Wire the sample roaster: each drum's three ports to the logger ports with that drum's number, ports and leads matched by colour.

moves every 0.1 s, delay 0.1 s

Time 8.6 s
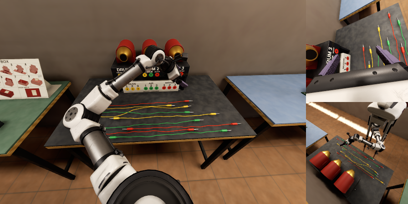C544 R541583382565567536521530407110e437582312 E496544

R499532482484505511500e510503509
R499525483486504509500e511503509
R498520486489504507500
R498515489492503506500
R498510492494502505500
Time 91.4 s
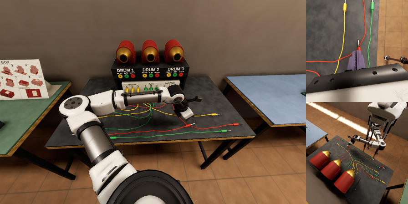C544 R552624349547587517535499406000e438572312 E496544

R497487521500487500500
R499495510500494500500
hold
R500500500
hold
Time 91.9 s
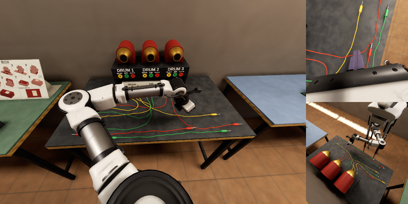C544 R551619356543587524549499413000e440567313 E496544

R500500500500500500527
R499502497500503500500
R496504492500506500500
R493508486500511500500
R491511482500514499500
R490513481500516499500
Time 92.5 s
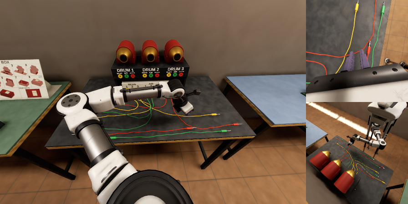C544 R549621353545587520542500409025e438570311 E496544

R490514481500517499500e489516489
R493515482500517500500e492512492
R496515484500517500500
R499514490500514500500
R502512495500511500500
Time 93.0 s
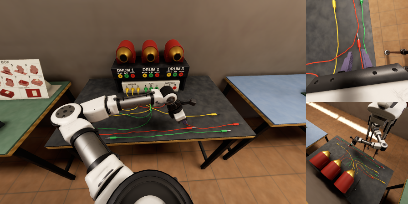C544 R545628344549587507513500401027e432577306 E496544

R504509498500507500500
R503504499
R501501500500501500500
R500500500
hold
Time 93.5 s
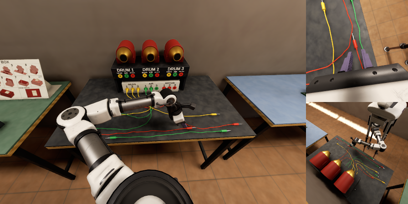C544 R546632342550587501502500400027e433581308 E496544

hold
R505506501500498500500
R511511502500496500500
R515516502500495500500
R514517502500495500500e510503510
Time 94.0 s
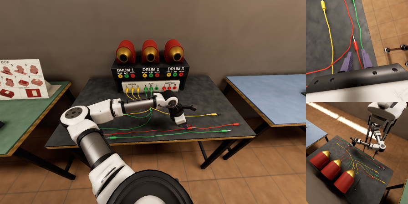C544 R549635343550587503505500400027e435582309 E496544

R513517502e511504510
R511514502500498500500e509505508
R509512501e507506506
R506511500e505506504
R503507500e502503502
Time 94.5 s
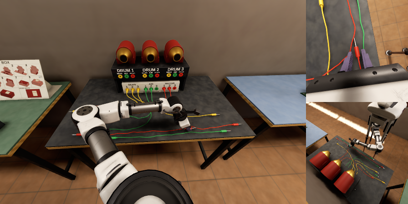C544 R555643343550587505509500400027e439585314 E496544

R502503501
hold
hold
hold
R500500500500500500473
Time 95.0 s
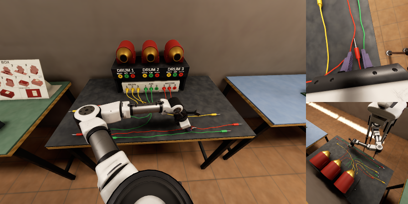C544 R556644344550587505509500400027e440586314 E496544

hold
hold
hold
hold
hold
hold
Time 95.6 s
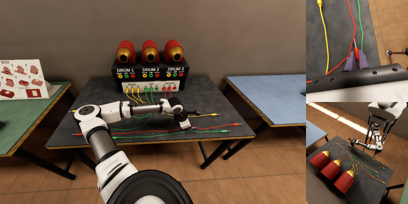C544 R556644344550587505509500400012e440586314 E496544

hold
hold
R495489502500497500500
R491476505500493500500
R489466510500488500500
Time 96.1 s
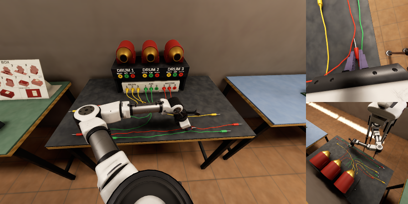C544 R555643344550587505511500401012e440585314 E496544

R490463514500484501500e494474495
R491463519500481501500e498470497
R493466522500480500500
R495473526500480500500
R496478530500480500500
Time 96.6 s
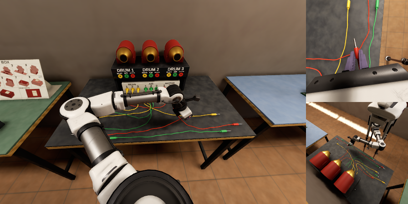C544 R550624352546587519539500408012e437573312 E496544

R497485534500480500500
R498490537501480500500e513485509
R499495540501480501500e517486512
R499498542501480501500e519488513
R499500543500480500500
